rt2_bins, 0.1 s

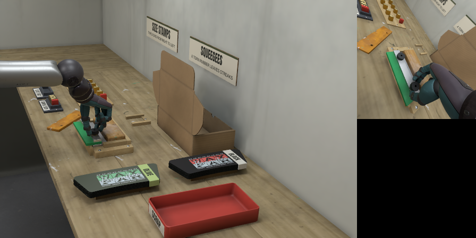R 614 -67 67, 0 -1 -100, 60 80 -1, 29, tips 15 25 124, 23 69 126, 6 69 125, -10 40 66, -21 40 59. Base. Camera 676 -1388 631, 14 92 -37, 99 -14 4

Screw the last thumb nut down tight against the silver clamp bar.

0 128 128 128 129 129 171 179 128 128 128 128 128 128 128 128 128 128 128 128 128 128 128 128 128 128
